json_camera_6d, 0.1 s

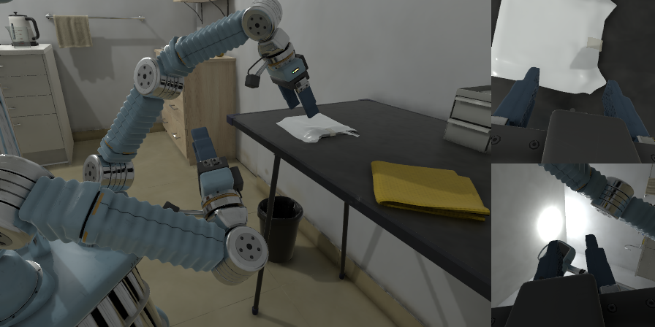R -84 -42 579, -32 -82 48, -8 53 85, 30. L 137 -138 755, 46 71 53, 37 39 -84, 76. Camera 1104, 1 -91 -41
{"right": {"position": [-0.084, -0.042, 0.579], "rotation": [0.942, -0.235, 0.240, -0.084, 0.527, 0.846], "gripper": 0.030}, "left": {"position": [0.137, -0.138, 0.755], "rotation": [0.806, -0.585, 0.085, 0.372, 0.390, -0.842], "gripper": 0.076}}

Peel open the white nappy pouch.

{"right": {"position": [-0.084, -0.042, 0.579], "rotation": [0.942, -0.235, 0.240, -0.084, 0.527, 0.846], "gripper": 0.030}, "left": {"position": [0.163, -0.125, 0.773], "rotation": [0.752, -0.659, 0.020, 0.364, 0.390, -0.846], "gripper": 0.036}}
